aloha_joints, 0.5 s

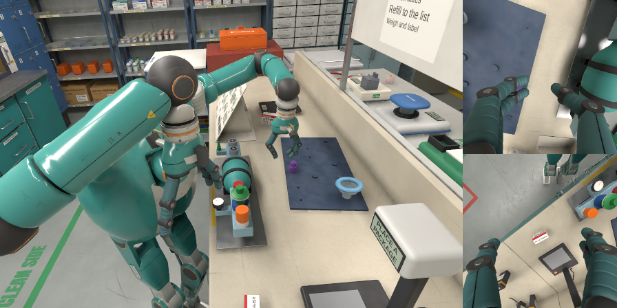R joints 104 70 -52 104 116 -115 -24, 384 -214 325, 0 0 -100, 0 100 0, 126, tips 0 -75 146, 12 74 147, -12 74 147. L joints 85 87 -66 122 -77 88 -85, 369 291 139, -1 0 -100, -77 -64 1, 34, tips 0 26 145, 12 -25 147, -12 -25 147. Torso joints 482. Base. Camera 671 -517 694, -45 71 -54, 86 51 -5
[1.483, 1.521, -1.159, 2.134, -1.349, 1.544, -1.486, 0.27, 0.000, 0.026, 0.145, 0.012, -0.025, 0.147, -0.012, -0.025, 0.147, 1.813, 1.215, -0.910, 1.813, 2.021, -1.999, -0.417, 1.00, 0.000, -0.075, 0.146, 0.012, 0.074, 0.147, -0.012, 0.074, 0.147, 0.482, 0.000, 0.000, 0.000]

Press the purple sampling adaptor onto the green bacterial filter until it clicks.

[1.311, 1.650, -1.182, 2.034, -1.413, 1.423, -2.029, 0.27, 0.000, 0.026, 0.146, 0.012, -0.025, 0.147, -0.012, -0.025, 0.147, 1.813, 1.215, -0.911, 1.813, 2.021, -2.000, -0.417, 1.00, 0.000, -0.075, 0.146, 0.012, 0.074, 0.147, -0.012, 0.074, 0.147, 0.482, 0.000, 0.000, 0.000]
